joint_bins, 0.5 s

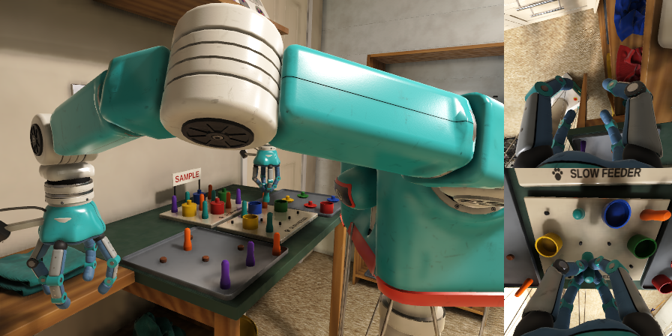R joints 74 101 -71 134 -80 78 30, 324 -377 122, 0 1 -100, -94 -34 -1, 8, tips 0 -9 122, 10 0 122, 0 13 123, -12 0 122. L joints 100 48 -100 71 -69 76 45, 575 244 111, 0 0 -100, 99 13 0, 60, tips 0 37 123, 37 0 123, 0 -37 123, -37 0 123. Torso joints 378. Base. Camera 289 676 363, 8 -98 -16, -100 -8 1

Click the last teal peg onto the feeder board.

109 153 118 128 121 106 99 0 128 128 128 128 128 128 128 128 128 128 128 128 128 128 128 128 128 128 128 121 128 128 128 128 128 128 128 128 128 128 128 128 128 128 128 128
